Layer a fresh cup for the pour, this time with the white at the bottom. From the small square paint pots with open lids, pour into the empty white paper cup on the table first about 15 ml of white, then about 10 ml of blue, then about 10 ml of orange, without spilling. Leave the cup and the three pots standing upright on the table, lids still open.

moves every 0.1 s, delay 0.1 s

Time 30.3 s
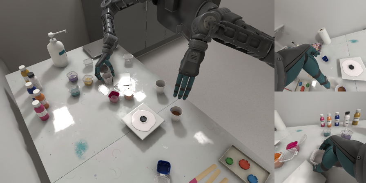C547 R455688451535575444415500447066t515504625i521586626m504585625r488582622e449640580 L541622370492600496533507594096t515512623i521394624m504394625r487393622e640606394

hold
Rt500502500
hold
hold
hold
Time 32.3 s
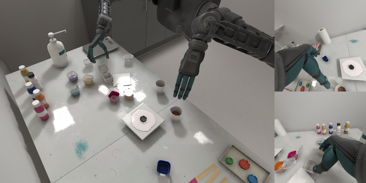C547 R447665464534575444415500448066t515506625i521587626m504587625r487587622e448623595 L540622370492600496534507594096t515512623i521394624m504394625r487393622e639606393

B500500461
B500500449
B500500447
B500500455
B500500471
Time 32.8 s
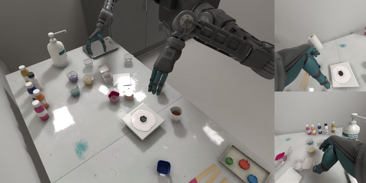C547 R439665485524576439407500463066t515506625i521587626m504587625r487587622e463623614 L516622377491600497549507587096t515512623i521394624m504394625r487393622e617606383

hold
hold
hold
hold
hold
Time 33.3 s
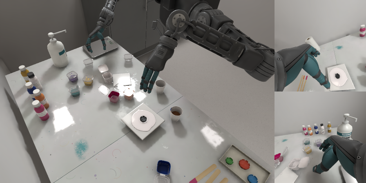C547 R439665487523575439407500464066t515506625i521587626m504587625r487587622e464623616 L513622377491600497551507586096t515512623i521394624m504394625r487393622e615606382

L501505493500504500500t500491501i500509501m500509500r500510500
L503511485501508500500t500489501i500512501m500512500r500512500
L505518477502512500500t500486501i500513500m500512500r500512500
L507522471501516499500
L508525468501517499500t500488501i500506501m500504500r500506500
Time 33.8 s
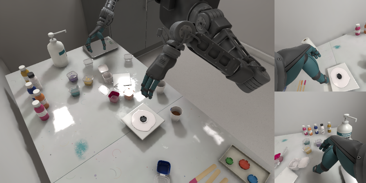C547 R439665487523576439407500464066t515506625i521587626m504587625r487587622e464623616 L515629369491600501565505576074t515498625i521409625m504407625r488407622e614630386

L508525467501517500500t500496500i500503500m500504500
L507525467501518500500t500496500i500504500m500502500r500504500
L506525467501518500500t501481498i500513499m500506499
L506525467501518500500t500495500i500503500m500502500
L507525468501518499500t500506500i500496500m500501500
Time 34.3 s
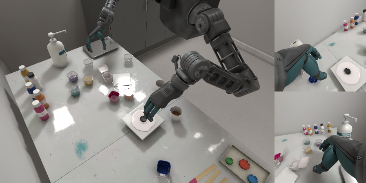C547 R439665487523575439407500464066t515506625i521587626m504587625r487587622e464623616 L519642351493600507587503550050t516481624i521420625m504413625r488412622e615641392

L506525468501518499500
L506524468500518500500
L506524468500518500500
L506525468501518500500
L505525468501519499500
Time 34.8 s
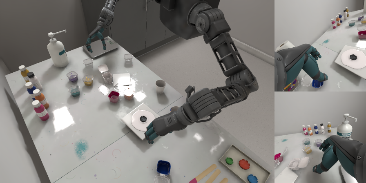C547 R439665487523575439407500464066t515506625i521587626m504587625r487587622e464623616 L523656334497599511598501518066t515493625i521413625m504412625r488412622e610638388

L505525468501518499500
L505524469501517500500
L505524471501516500500
L504520475500514500500
L503514481500511500500
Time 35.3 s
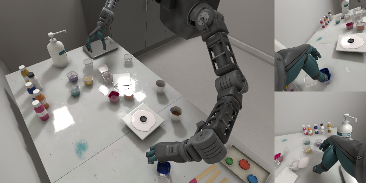C547 R439665487523576439407500465066t515506625i521587626m504587625r487587622e464623616 L526669318501599514599501487066t515493625i521413625m504412625r488412622e592633382

L502508489500506499500
hold
hold
hold
L501507501
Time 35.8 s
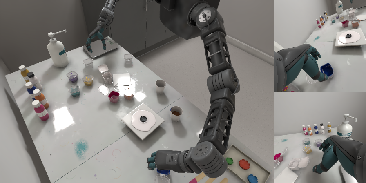C547 R439665487523575439407500464066t515506625i521587626m504587625r487587622e464623616 L527671315503599514598500482066t515493625i521413625m504412625r488412622e587631381

L502515503
L503523505
L503527506
L501526505
L501522504
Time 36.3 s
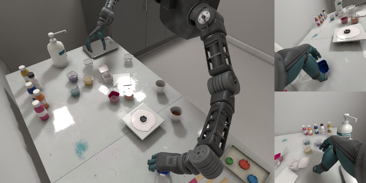C547 R439665487523575439407500464066t515506625i521587626m504587625r487587622e464623616 L528682318503599514598500482066t515493625i521413625m504412625r488412622e589636383

L500516503
L500511502
L500505500
hold
hold
